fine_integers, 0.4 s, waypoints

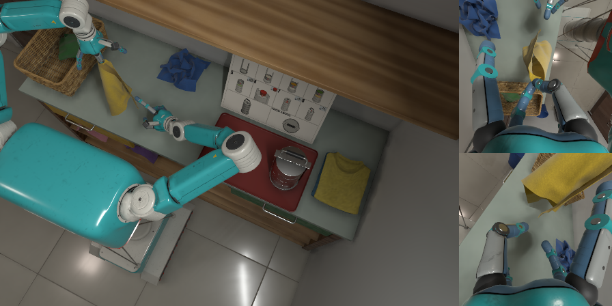R 374 -56 136, 19 86 -47, 98 -21 1, 34, tips 0 -24 123, 96 0 108, 0 24 123, -90 0 114. L 405 82 375, -1 0 -100, -67 -74 0, 0, tips 0 2 122, 79 0 121, 0 -6 123, -75 0 122. Base. Camera -44 -583 1330, 31 14 -94, 40 -92 0
37398,-5577,13622,-17489,-14171,-10563,3406,0,-2384,12296,9625,0,10826,0,2362,12288,-9007,0,11376,40521,8184,37478,-29309,11289,132,0,0,191,12168,7887,0,12084,0,-598,12307,-7513,0,12224,0,0,0

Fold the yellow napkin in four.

37392,-2673,13021,-17312,-14377,-10455,3448,0,-2393,12295,9610,0,10844,0,2337,12267,-9389,0,11030,40483,8193,37483,-29316,11278,133,9,0,-2221,10117,7955,0,12043,0,3032,8879,-7574,0,12177,0,-2,-1
